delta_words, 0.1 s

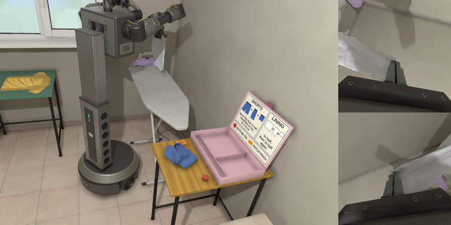R 3 554 2183, 39 33 86, -21 94 -27, 2. L -77 554 2243, 72 33 61, 21 -94 27, 2. Base. Camera 1049, 5 53 85, 100 -9 0

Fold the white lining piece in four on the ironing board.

R right 1 near 1 tipaway 0 close 1 L right 1 near 1 tipaway 0 close 2 B500500457
